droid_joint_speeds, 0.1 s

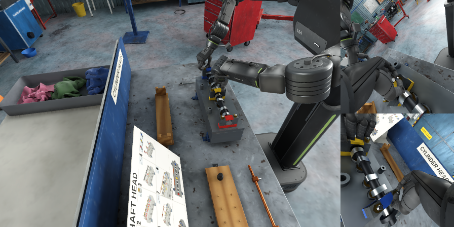R joints 84 57 -108 115 47 -44 52, 496 -177 179, -2 -1 -100, 90 42 -3, 3, tips 14 29 89, 15 51 92, 5 37 53, -8 34 48, -18 34 44. L joints 85 27 -108 92 117 -48 -61, 448 0 178, 1 2 -100, 35 94 2, 3, tips 17 -28 90, 15 -50 92, 6 -37 53, -8 -35 48, -18 -34 43. Torso joints 852. Base. Camera 710 674 773, 0 -68 -73, -99 9 -9

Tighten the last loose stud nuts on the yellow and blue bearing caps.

[-0.17, -0.27, 0.19, 0.03, -0.18, -0.97, 1.02, 1.00, 0.000, 0.000, 0.000, -0.004, 0.027, 0.015, 0.000, 0.000, 0.000, 0.000, 0.000, 0.000, 0.000, 0.000, 0.000, -0.08, -0.32, 0.10, -0.47, 0.07, -0.75, -0.90, 0.99, 0.000, 0.000, 0.000, -0.004, -0.023, 0.016, 0.000, 0.000, 0.000, 0.000, 0.000, 0.000, 0.000, 0.000, 0.000, 0.001, 0.000, 0.000, 0.00]
